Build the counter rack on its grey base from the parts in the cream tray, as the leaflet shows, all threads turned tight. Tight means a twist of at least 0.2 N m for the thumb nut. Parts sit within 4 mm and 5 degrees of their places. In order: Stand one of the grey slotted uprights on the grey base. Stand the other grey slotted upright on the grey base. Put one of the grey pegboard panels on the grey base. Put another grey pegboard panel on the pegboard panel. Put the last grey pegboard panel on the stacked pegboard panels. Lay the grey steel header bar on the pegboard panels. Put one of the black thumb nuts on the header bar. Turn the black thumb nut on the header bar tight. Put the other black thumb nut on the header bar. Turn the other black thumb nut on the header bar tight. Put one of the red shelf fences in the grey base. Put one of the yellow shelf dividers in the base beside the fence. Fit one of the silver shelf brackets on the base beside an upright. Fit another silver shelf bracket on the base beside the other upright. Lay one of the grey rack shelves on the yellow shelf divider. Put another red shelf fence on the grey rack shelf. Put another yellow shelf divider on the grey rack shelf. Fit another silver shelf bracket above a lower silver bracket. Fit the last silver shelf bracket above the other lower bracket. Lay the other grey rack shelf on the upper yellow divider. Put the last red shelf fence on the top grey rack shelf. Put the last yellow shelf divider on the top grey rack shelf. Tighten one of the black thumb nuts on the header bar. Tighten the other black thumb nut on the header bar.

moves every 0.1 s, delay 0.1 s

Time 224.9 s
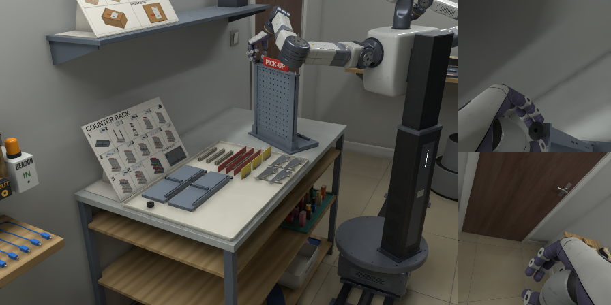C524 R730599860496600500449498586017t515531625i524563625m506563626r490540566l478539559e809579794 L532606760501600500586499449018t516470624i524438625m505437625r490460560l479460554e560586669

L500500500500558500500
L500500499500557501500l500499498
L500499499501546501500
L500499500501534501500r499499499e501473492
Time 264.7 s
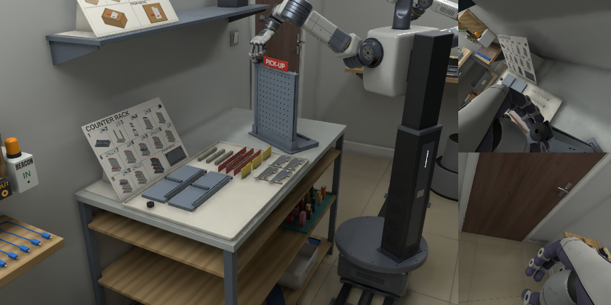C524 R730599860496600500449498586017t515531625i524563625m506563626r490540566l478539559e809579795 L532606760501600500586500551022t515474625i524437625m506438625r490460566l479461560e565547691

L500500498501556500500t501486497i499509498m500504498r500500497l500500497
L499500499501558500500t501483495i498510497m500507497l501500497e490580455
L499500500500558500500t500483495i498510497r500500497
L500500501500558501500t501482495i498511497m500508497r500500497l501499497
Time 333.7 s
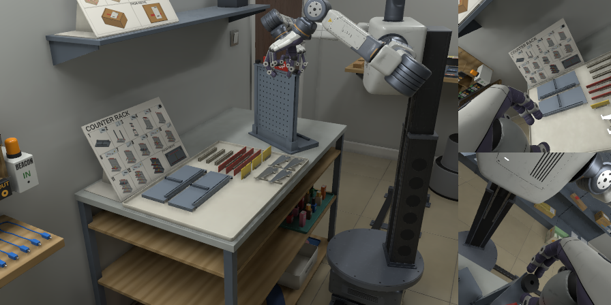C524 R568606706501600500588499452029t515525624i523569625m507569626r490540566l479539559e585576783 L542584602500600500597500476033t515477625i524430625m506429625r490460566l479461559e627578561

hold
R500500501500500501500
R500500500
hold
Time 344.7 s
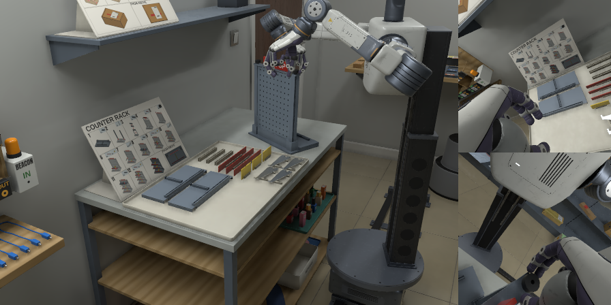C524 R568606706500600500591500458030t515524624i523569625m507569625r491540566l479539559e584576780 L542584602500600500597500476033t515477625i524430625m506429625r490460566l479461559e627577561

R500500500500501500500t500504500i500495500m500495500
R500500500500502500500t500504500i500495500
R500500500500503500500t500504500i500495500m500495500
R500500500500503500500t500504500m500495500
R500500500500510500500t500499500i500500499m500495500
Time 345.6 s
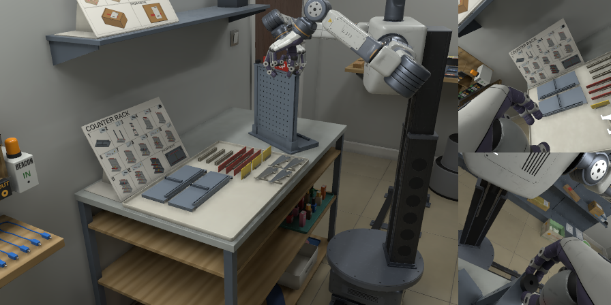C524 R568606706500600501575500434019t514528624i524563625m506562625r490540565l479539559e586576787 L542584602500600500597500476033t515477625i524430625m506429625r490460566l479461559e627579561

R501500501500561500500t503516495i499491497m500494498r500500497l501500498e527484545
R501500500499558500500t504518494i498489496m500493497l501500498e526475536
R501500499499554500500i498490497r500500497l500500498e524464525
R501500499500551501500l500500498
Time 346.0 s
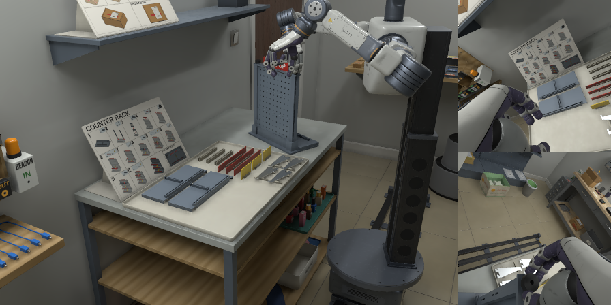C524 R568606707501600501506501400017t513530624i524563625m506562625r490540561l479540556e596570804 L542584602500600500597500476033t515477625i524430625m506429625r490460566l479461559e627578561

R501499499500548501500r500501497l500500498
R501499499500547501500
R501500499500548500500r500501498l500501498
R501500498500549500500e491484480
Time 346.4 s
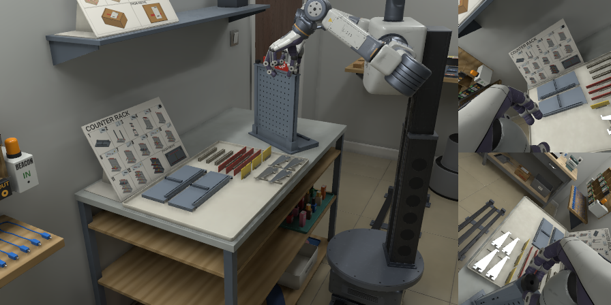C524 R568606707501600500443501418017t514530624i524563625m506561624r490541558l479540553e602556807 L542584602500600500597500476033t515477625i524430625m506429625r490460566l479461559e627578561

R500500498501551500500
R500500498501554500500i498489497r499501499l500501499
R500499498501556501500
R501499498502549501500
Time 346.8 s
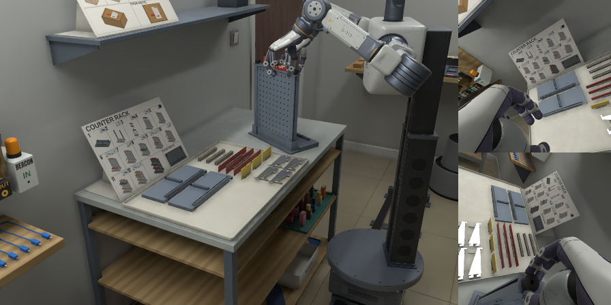C524 R568606706501600499402501481017t514530624i523563625m506562624r490542557l478541551e596546792 L542584602500600499597500476033t515477625i524430625m506429625r490460566l479461559e627578561

R501499499502536501500t505518494r500501499e492480460
R500499499501520500500
R500499500501508500500
hold
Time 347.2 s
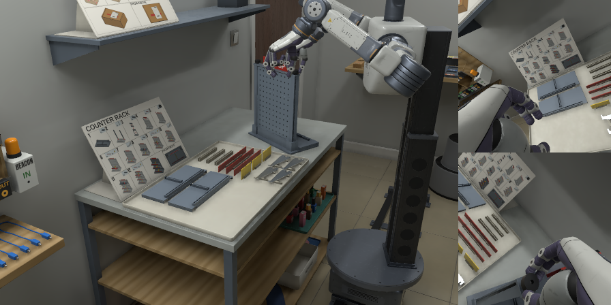C524 R568606706500600499403500523017t514530624i523564626m506562625r490542556l478541551e594542783 L542584602500600500597500476033t515477625i524430625m506429625r490460566l479461559e627578561

hold
hold
hold
R501500499500499500500t503512496i499491497m500495498
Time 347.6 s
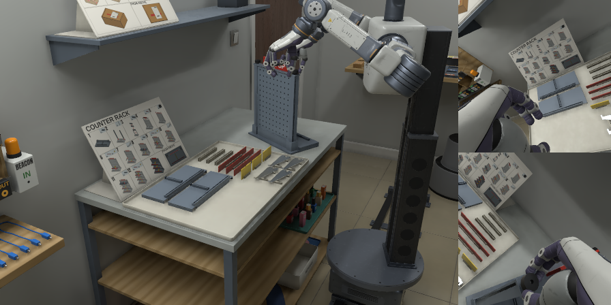C524 R568606706500600500403500524017t515530624i523564626m506562624r490543556l478541551e594541782 L542584602500600500597500476033t515477625i524430625m506429625r490460566l479461559e627578561

R501500499500497500500t501504499i500497499m500499499
R501500499500488500500t500499500i500501500m500501500
R501499499500478500500t500497500i500503500m500503500e506506521
R501500500500464499500t500495500i499504500m500504500
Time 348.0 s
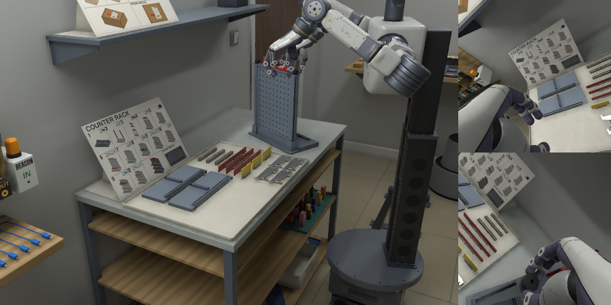C524 R568606706500600500402500518019t515529624i524565626m506563625r490543556l478541551e594542783 L542584602500600500597500476033t515477625i524430625m506429625r490460566l479461559e627578561

R500500500500453499500t500496500
R500500501500448500500t500498500i500502500m500502500e514526545
R500500501499446500500m500501500
R500500501499449500500m500502500r500500503l500500502
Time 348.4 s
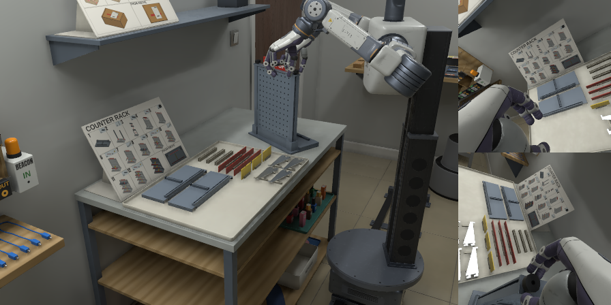C524 R568606706501600501411501454028t515525624i523569626m506567625r490543556l478541551e600552802 L542584602500600500597500476033t515477625i524430625m506429625r490460566l479461559e627578561

R499500500499451500500r500499504l500499503
R499500500499453500500r500498507l501498506
R499500500500453500500t500500501e491539502
R499500500500452500500r500500504l500500503
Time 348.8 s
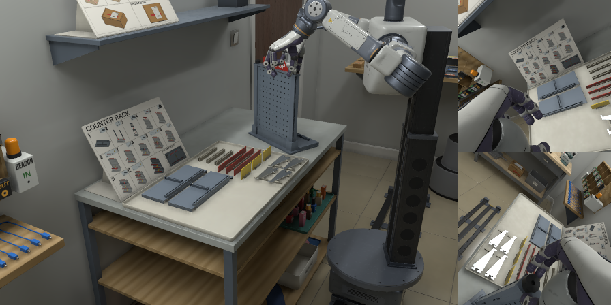C524 R568606706501600500451501413029t515525624i523569626m506569625r490541560l478540555e601561807 L542584602500600500597500476033t515477625i524430625m506429625r490460566l479461559e627578561

R499501500500449500500r500500502l500500502
R499500500499446500500r500500502
R500500499499445500500
R500500499500445500500r500500501l501500501e478512462
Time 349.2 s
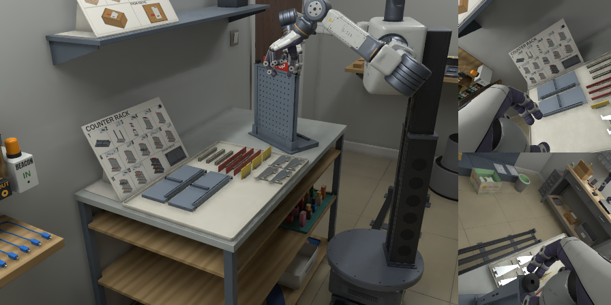C524 R568606706501600501516500401029t515525625i523569626m506569625r490541565l478539558e594574802 L542584602500600500597500476033t515477625i524430625m506429625r490460566l479461559e627578561

R500501499500446501500e478501456
R500500500500450501500e482494459
R500500500500459500500
R500500500501473500500
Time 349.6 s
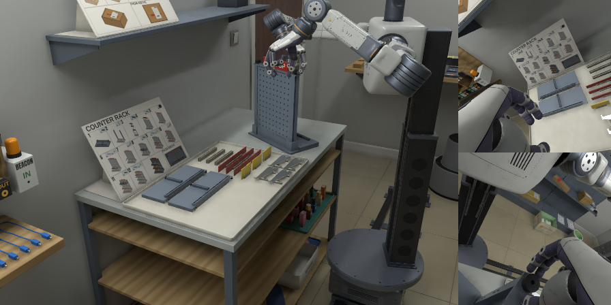C524 R568606706500600500577499437029t515525625i523569626m506569625r490541565l479539559e586577786 L542584602500600500597500476033t515477625i524430625m506429625r490460566l479461559e627578561

R500500500501487500500
hold
hold
hold
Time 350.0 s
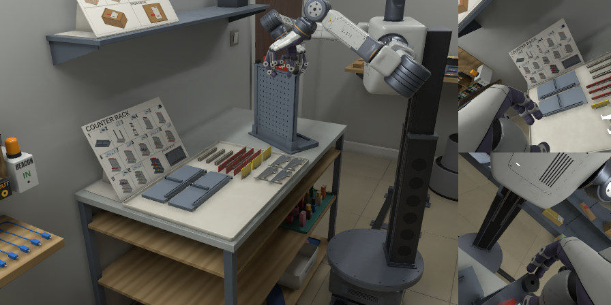C524 R568606706501600500591500458029t515525625i523570626m506569625r490541565l479539559e584576780 L542584602500600500597500476033t515477625i524430625m506429625r490460566l479461559e627578561

R500501499500501500500t500506500i500494500m500496501
R500501499500502500500
R500500500500503500500t500506499i500493499m500495500
R500500501500504500500t500500499m500494500
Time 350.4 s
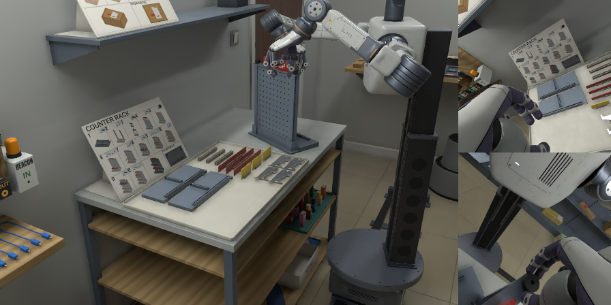C524 R568606706501600500590500457022t515528625i524565626m506566626r490541565l479539559e584576780 L542584602500600500597500476033t515477625i524430625m506429625r490460566l479461559e627578561

R500500500500513500500t500502499i500498499m500499499
R500500500500525501500t501510498i499495499m500497498l500500499e509498524
R500500501500541501500t502519495i499493498m500495497r500500497l500500497
R501500501500553500500t504523493i499491498m500492497e522492547
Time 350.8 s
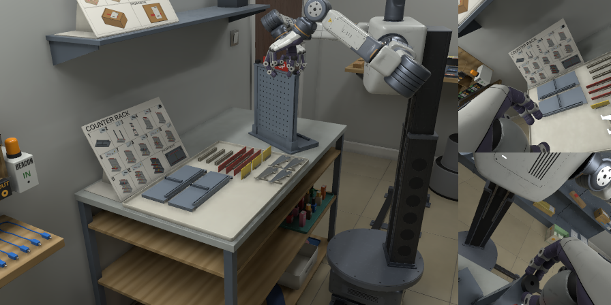C524 R568606706500600501581500442020t514528624i524563625m506564625r490541565l479539559e585576784 L542584602500600500597500476033t515477625i524430625m506429625r490460566l479461559e627578561

R501500501499559500500i498490497m500491497r500500497
R501499500499560500500r500500497l501501498
R501500499499557500500l501501498e526473534
R501500499500553500500r500500497l501501498e523462523
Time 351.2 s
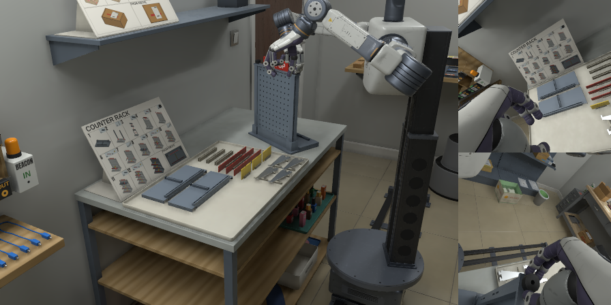C524 R568606706500600501519501402018t514530624i524563626m507564625r490541562l479540556e594572801 L542584602500600500597500476033t515477625i524430625m506429625r490460566l479461559e627577561

R501500499500550501500l500500498
R501500499500548501500r500501497l500500498
R501500499500547500500
R501500499500547500500t505520493m499491496r500501498l500501498e499474485
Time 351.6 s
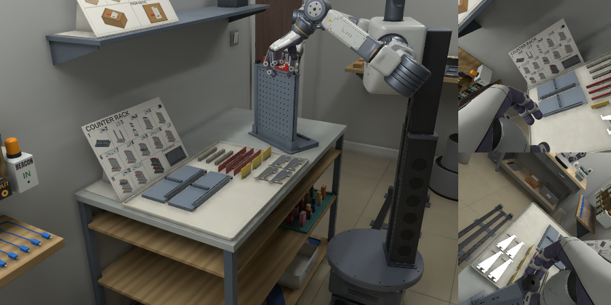C524 R568606706500600500452500412018t514530624i524563625m507564625r490541559l479540553e602558807 L542584602500600500597500476033t515477625i524430625m506429625r490460566l479461559e627578561

R500500499501549500500e489486479
R500500499501552501500
R500500499501557500500r499501499
R500500499501554501500
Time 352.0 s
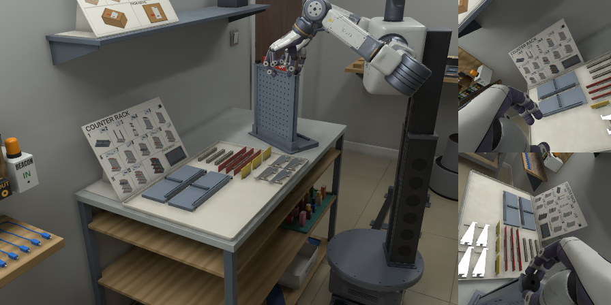C524 R568607706501600500408501460018t514530624i524563625m506563625r490542557l478541551e599551800 L542584602500600500597500476033t515477625i524430625m506429625r490460566l479461559e627578561

R500500498501545501500e488479454
R500499499501531500500e495480465
R500499500501516500500
hold
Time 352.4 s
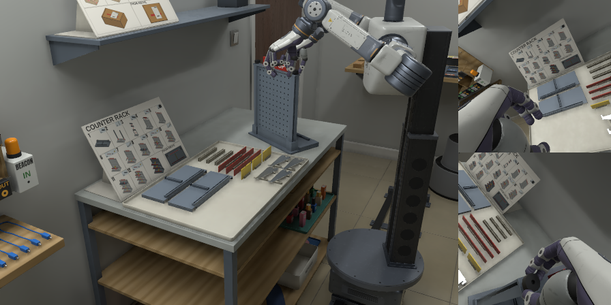C524 R568607706500600499402500520017t514531624i524563626m506564625r490542556l478541551e594542784 L542584602500600500597500476033t515477625i524430625m506429625r490460566l479461559e627578561

R500500500501501500500t504514496i499492497m500494498r500501499
hold
Rt503511497i499493498m500495498
R500500500501499500500t501504499i499497499m500498499
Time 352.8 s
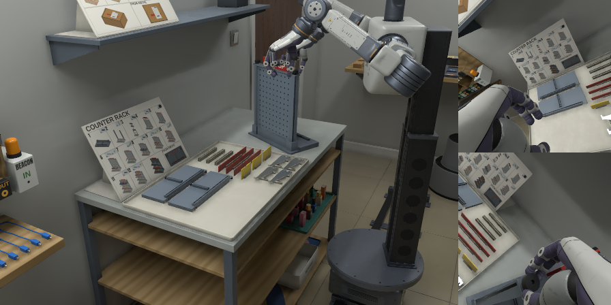C524 R568607706500600500403500525018t515530624i524564625m506564625r490543556l478541551e594541782 L542584602500600500597500476033t515477625i524430625m506429625r490460566l479461559e627578561

R500500500500498500500t500499500i500501500m500501500r500499500
R500500501500497500500t500497500i500503500m500503500
R500500501500496499500t500496500i500505500m500505500
R500500501500488500500
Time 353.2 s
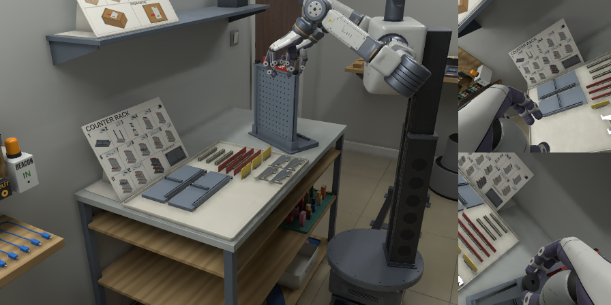C524 R568607706500600500403500522022t515528624i524565625m505565625r490542556l478541551e594541782 L542584602500600500597500476033t515477625i524430625m506429625r490460566l479461559e627578561

R500500500500477500500m500502500r500499502l500499501
R500500501500462500500t500499500r500497503l500499503e511514537
R500500501500450499500r500499506l500499503
R500500501500446500500m501500500l501499505
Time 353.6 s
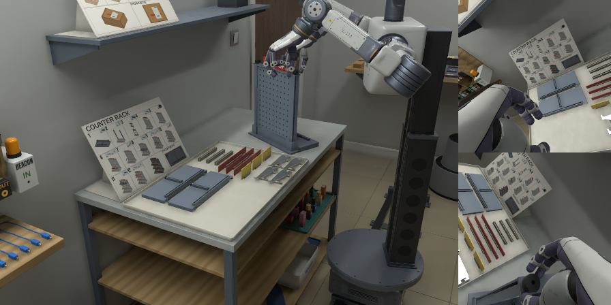C524 R568607706500600501400500493029t515525624i524569625m506569625r490541558l478541552e596544790 L542584602500600500597500476033t515477625i524430625m506429625r490460566l479461559e627578561

R500500501499447500500r500500503
R499500500499453500500r500500502l500500503
R498500500499461500500r500500502l500500502e505521517
R499500499499473500500r500500502l500500502
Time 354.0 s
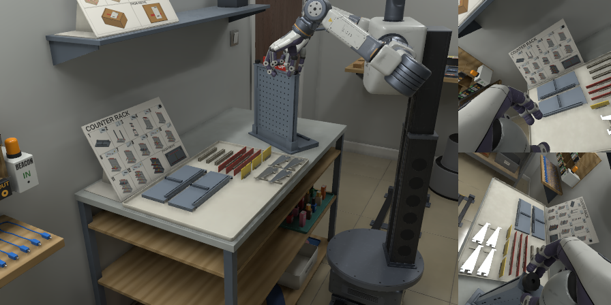C524 R568607707500600501428501431029t515525624i524569625m506569625r490540563l479540557e601555805 L542584602500600500597500476033t515477625i524430625m506429625r490460566l479461559e627578561

Rr500500502
R500500500499496500500r500500502
hold
R500500500500500500500
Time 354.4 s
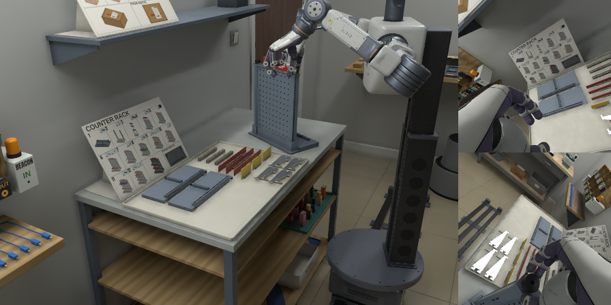C524 R568607706500600500447500415029t515525624i524569625m506569625r490540565l478540559e601559807 L542584602500600500597500476033t515477625i524430625m506429625r490460566l479461559e627578561

Rt500504500i500495500m500495500
R500500500
Rt500504500i500495500m500495500
Rt500504500i500495500m500495500
